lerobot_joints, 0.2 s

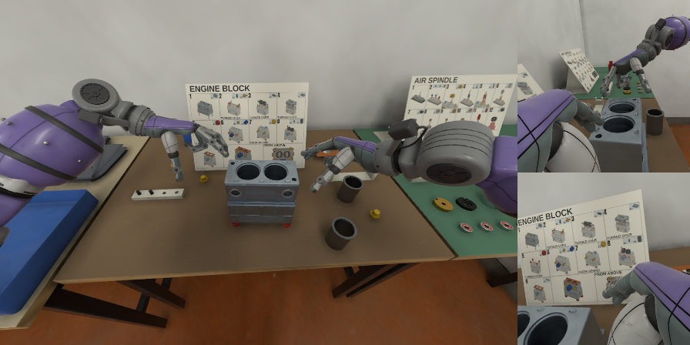R joints 115 75 -91 130 67 -34 86, 475 -123 984, 0 72 -69, 100 -6 -6, 96, tips 15 -13 123, 24 106 124, 6 107 125, -10 40 66. L joints 85 50 -43 91 121 -78 -25, 481 132 994, -38 -43 -82, -43 86 -26, 96, tips 15 12 123, 24 -106 124, 6 -106 125, -10 -40 66. Torso joints 383. Base. Head 0 45. Camera 182 0 1265, 71 0 -71, 0 -100 0
{"right_j1.pos": 114.6, "right_j2.pos": 75.3, "right_j3.pos": -90.9, "right_j4.pos": 130.1, "right_j5.pos": 66.7, "right_j6.pos": -34.2, "right_j7.pos": 86.0, "right_grip.pos": 100, "right_thumb_x.pos": 15.2, "right_thumb_y.pos": -12.6, "right_thumb_z.pos": 122.9, "right_index_x.pos": 24.1, "right_index_y.pos": 105.5, "right_index_z.pos": 124.4, "right_middle_x.pos": 6.0, "right_middle_y.pos": 106.6, "right_middle_z.pos": 125.0, "right_ring_x.pos": -10.0, "right_ring_y.pos": 40.2, "right_ring_z.pos": 66.0, "left_j1.pos": 85.3, "left_j2.pos": 49.8, "left_j3.pos": -42.9, "left_j4.pos": 90.7, "left_j5.pos": 120.5, "left_j6.pos": -78.5, "left_j7.pos": -24.9, "left_grip.pos": 100, "left_thumb_x.pos": 15.4, "left_thumb_y.pos": 12.3, "left_thumb_z.pos": 123.0, "left_index_x.pos": 23.6, "left_index_y.pos": -105.9, "left_index_z.pos": 124.1, "left_middle_x.pos": 6.4, "left_middle_y.pos": -106.4, "left_middle_z.pos": 125.2, "left_ring_x.pos": -9.8, "left_ring_y.pos": -40.1, "left_ring_z.pos": 65.8, "t1.pos": 383.1, "forward.pos": 0.0, "left.pos": 0.0, "turn_left.pos": 0.0, "pan.pos": 0.0, "tilt.pos": 45.0}

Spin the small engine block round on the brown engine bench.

{"right_j1.pos": 116.7, "right_j2.pos": 73.5, "right_j3.pos": -89.9, "right_j4.pos": 131.2, "right_j5.pos": 65.6, "right_j6.pos": -40.6, "right_j7.pos": 86.3, "right_grip.pos": 100, "right_thumb_x.pos": 15.0, "right_thumb_y.pos": -13.1, "right_thumb_z.pos": 123.0, "right_index_x.pos": 23.3, "right_index_y.pos": 105.1, "right_index_z.pos": 124.2, "right_middle_x.pos": 6.0, "right_middle_y.pos": 106.6, "right_middle_z.pos": 125.0, "right_ring_x.pos": -10.0, "right_ring_y.pos": 40.2, "right_ring_z.pos": 66.1, "left_j1.pos": 89.1, "left_j2.pos": 47.8, "left_j3.pos": -43.9, "left_j4.pos": 90.0, "left_j5.pos": 117.8, "left_j6.pos": -83.7, "left_j7.pos": -29.9, "left_grip.pos": 100, "left_thumb_x.pos": 14.6, "left_thumb_y.pos": 13.0, "left_thumb_z.pos": 122.7, "left_index_x.pos": 23.6, "left_index_y.pos": -106.1, "left_index_z.pos": 124.7, "left_middle_x.pos": 6.5, "left_middle_y.pos": -107.2, "left_middle_z.pos": 125.1, "left_ring_x.pos": -9.8, "left_ring_y.pos": -40.2, "left_ring_z.pos": 65.7, "t1.pos": 383.1, "forward.pos": -0.1, "left.pos": -0.1, "turn_left.pos": 0.0, "pan.pos": 0.0, "tilt.pos": 44.9}
